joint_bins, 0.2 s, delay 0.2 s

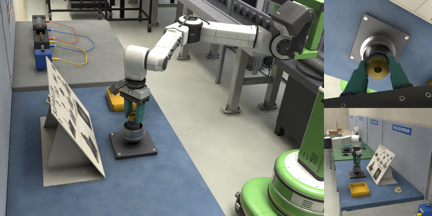R joints 32 92 -93 86 92 -87 -158, 939 41 127, 0 0 -100, 53 -85 0, 41. Torso joints 407. Base. Camera 1286 1124 816, -33 -80 -49, -94 34 8

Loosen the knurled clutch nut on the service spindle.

128 128 128 128 128 128 127 145 128 128 128 128
